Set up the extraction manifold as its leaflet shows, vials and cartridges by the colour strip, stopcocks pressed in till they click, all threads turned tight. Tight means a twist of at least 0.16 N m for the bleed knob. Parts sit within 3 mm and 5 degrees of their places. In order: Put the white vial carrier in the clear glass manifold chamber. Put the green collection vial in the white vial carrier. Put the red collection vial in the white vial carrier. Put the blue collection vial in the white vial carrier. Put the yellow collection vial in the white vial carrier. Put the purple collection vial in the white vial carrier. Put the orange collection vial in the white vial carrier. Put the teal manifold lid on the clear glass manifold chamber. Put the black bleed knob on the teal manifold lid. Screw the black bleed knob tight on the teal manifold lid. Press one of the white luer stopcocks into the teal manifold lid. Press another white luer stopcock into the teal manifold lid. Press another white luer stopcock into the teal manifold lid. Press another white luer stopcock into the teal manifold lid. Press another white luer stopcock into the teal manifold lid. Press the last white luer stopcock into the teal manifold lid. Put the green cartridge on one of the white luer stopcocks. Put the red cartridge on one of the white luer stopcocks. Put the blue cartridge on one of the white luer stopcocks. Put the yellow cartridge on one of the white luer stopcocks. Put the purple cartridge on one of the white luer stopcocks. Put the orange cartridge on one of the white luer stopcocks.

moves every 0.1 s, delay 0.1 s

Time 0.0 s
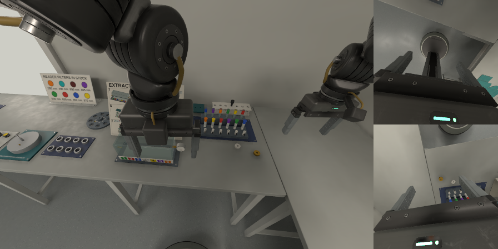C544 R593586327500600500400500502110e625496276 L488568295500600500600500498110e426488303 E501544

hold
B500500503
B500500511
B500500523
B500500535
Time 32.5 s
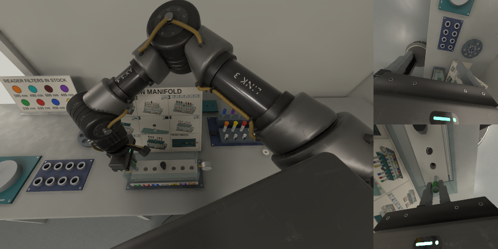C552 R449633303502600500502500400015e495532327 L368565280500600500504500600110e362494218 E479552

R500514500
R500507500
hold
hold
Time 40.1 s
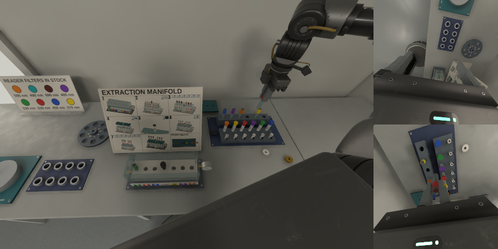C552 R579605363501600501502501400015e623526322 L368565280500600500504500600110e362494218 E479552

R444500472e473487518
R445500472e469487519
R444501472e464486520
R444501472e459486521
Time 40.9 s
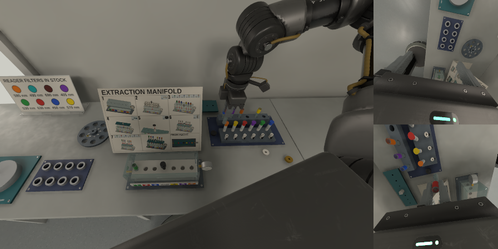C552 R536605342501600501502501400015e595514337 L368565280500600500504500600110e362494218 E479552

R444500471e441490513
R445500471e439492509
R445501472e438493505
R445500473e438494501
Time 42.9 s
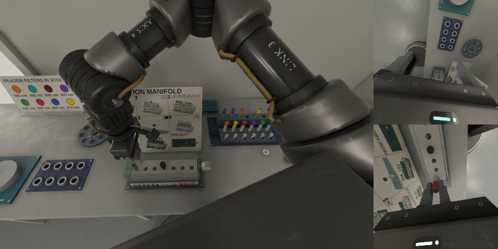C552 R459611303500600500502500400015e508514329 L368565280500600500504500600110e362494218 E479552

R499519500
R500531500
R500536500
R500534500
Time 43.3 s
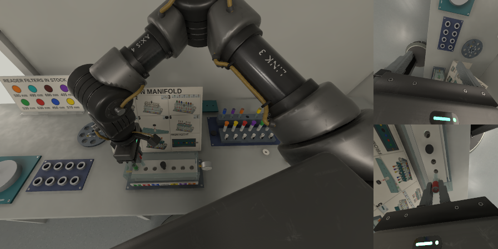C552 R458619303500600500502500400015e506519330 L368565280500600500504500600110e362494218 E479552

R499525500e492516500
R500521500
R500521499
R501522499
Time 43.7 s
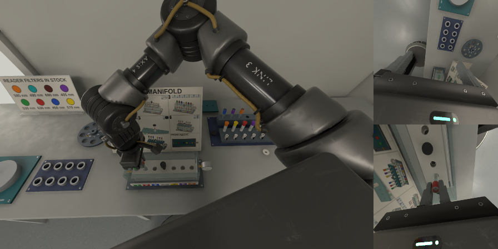C552 R458630303500600500502500400015e503527331 L368565280500600500504500600110e362494218 E479552

R500522500
R500519500
R500515500
hold
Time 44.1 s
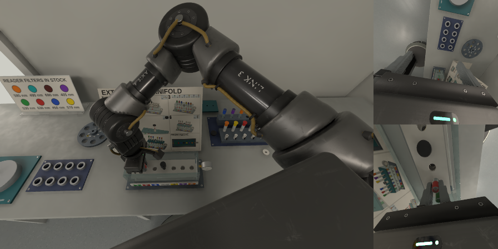C552 R458638303500600500502500400015e501534331 L368565279500600500504500600110e362494218 E479552

hold
R501502500
hold
hold
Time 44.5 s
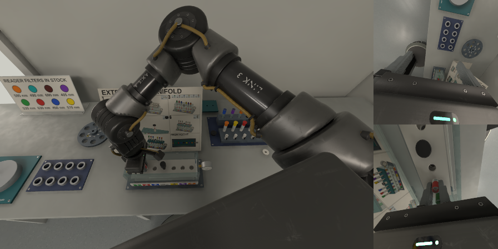C552 R458639303500600500502500400015e500535332 L368565280500600500504500600110e362494218 E479552

R500502500500500499515
hold
hold
hold
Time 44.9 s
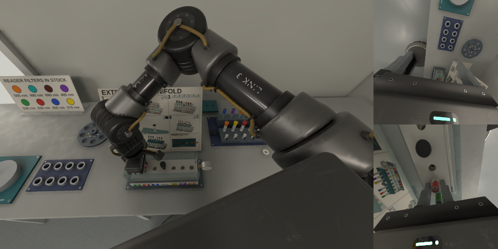C552 R458639303501600500502500400030e500535331 L368565280500600500504500600110e362494218 E479552

hold
hold
R501495500
R501488500
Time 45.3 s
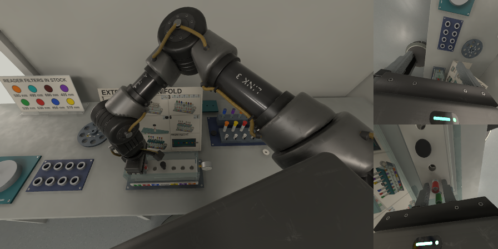C552 R458639303501600500502500400030e500535331 L368565280500600500504500600110e362494218 E479552

R500476500
R500465500e507471497
R508460504e515466501
R524462510e528468509
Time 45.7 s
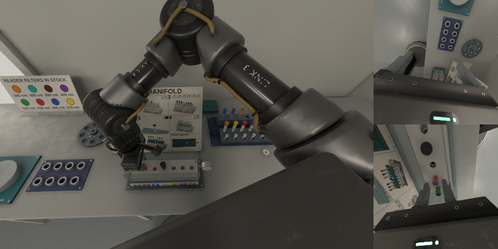C552 R458629303500600500502500400030e502529331 L368565280500600500504500600110e362494218 E479552

R539472518e541475518
R550486524e549484523
R555496527
R557500528
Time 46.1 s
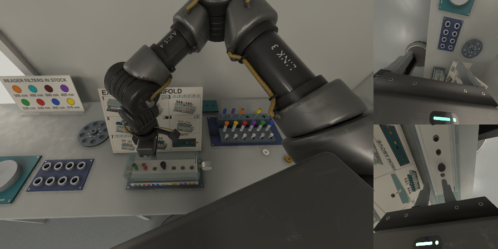C552 R474619310500600500502500400030e516519337 L368565280500600500504500600110e362494218 E479552

R557500527
R557500526e559498516
R557500527e563498513
R557500527e565500509
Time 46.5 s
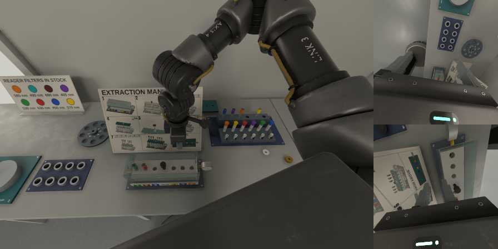C552 R493619319500600500502500400030e539518345 L368565280500600500504500600110e362494218 E479552

R557501527500500500500e567502505
R557501527e567502500
R556500528
R556500529
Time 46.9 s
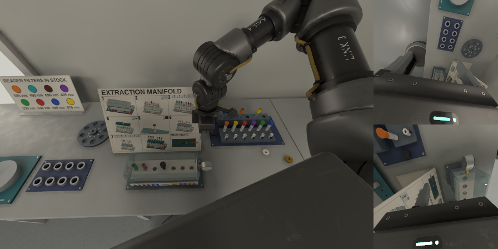C552 R518620331500600500502500400030e565518347 L368565280500600500504500600110e362494218 E479552

R552500533
R545500541
R536500549
R527500555e524515495
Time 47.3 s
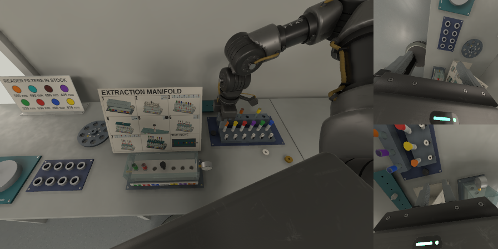C552 R536620343500600500502500400030e590522343 L368565280500600500504500600110e362494218 E479552

R521502558e510514500
R517506559e501510503
R513512549
R508518532
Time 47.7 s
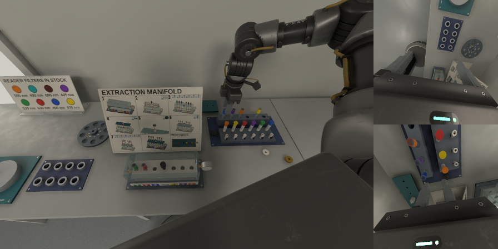C552 R547621368500600500502500400030e596527341 L368565280500600500504500600110e362494218 E479552

R503518516
R500510506
hold
hold
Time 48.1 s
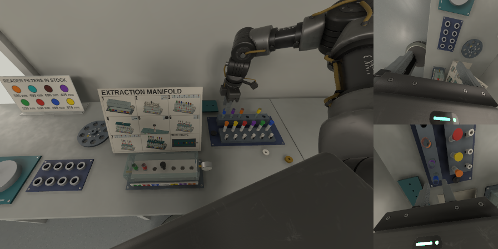C552 R548627374500600500502500400030e594531343 L368565279500600500504500600110e362494218 E479552

hold
hold
R500506500
R500512500
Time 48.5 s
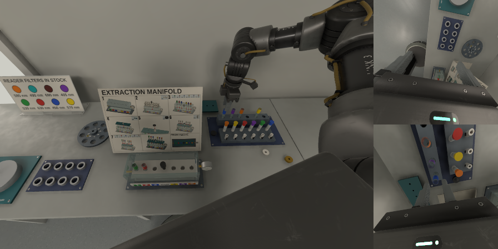C552 R548627374500600500502500400030e594531344 L368565280500600500504500600110e362494218 E479552

R500517500e502518503
R500519500
R500519500
R500516500500500501500
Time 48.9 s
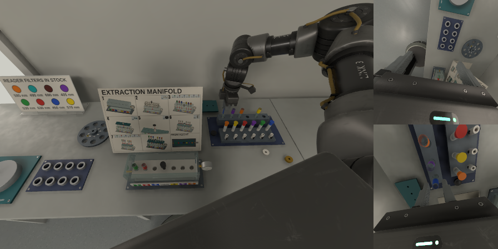C552 R548633374500600500502500400030e594536345 L368565280500600500504500600110e362494218 E479552

R500509499
hold
hold
R500500500500500500482
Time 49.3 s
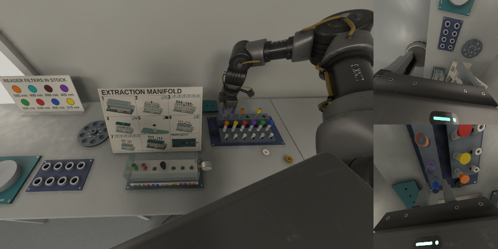C552 R548636374500600500502500400030e594539345 L368565280500600500504500600110e362494218 E479552

hold
hold
hold
hold
hold
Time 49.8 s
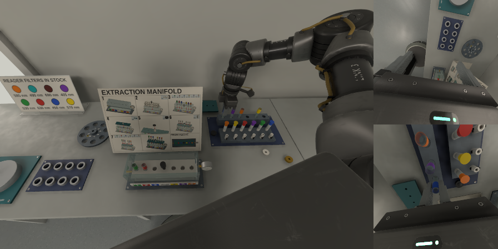C552 R548637374500600500502500400016e594539345 L368565280500600500504500600110e362494218 E479552

R500497500500500500496
R500485500
R500470500
R499455498
R498448494e504469491
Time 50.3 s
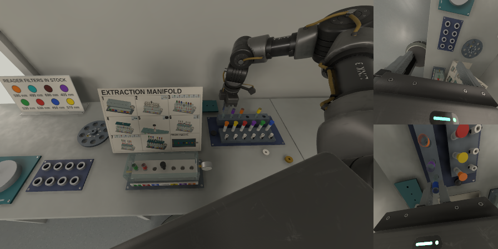C552 R548631374499600500502500400015e595536344 L368565279500600500504500600110e362494218 E479552

R496450481
R494459467
R491474453e508479489
R489486446e503479491
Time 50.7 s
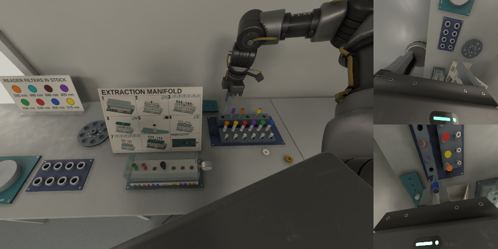C552 R547612368499600501502501400015e599525340 L368565280500600500504500600110e362494218 E479552

R484494443e495483496
R478496445
R468496451
R458496457
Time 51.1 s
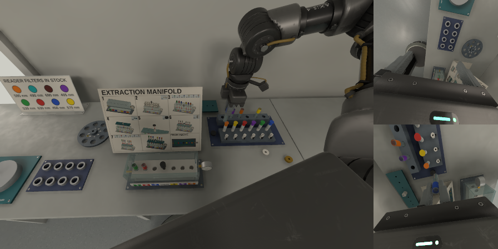C552 R541608347500600501502501400015e597518338 L368565280500600500503500600110e362494218 E479552

R451495464e445484512
R447495468e439484510
R446495471e438487507
R447496471e437490503
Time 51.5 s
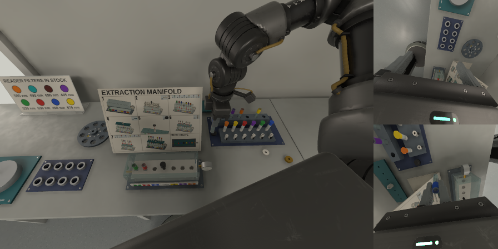C552 R523606332500600501502501400015e578512342 L368565280500600500503500600110e362494218 E479552

R447495472e438490498
R447495472e438493495
R447495472e441499494
R448495472
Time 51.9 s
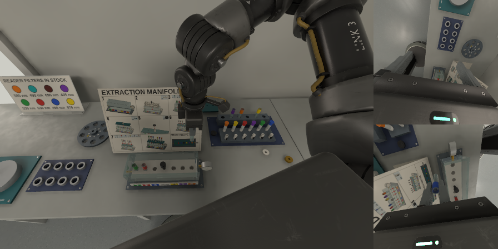C552 R502604321500600500502500400015e553508342 L368565280500600500504500600110e362494218 E479552

R448495472
R448496472
R450504473
R454512476
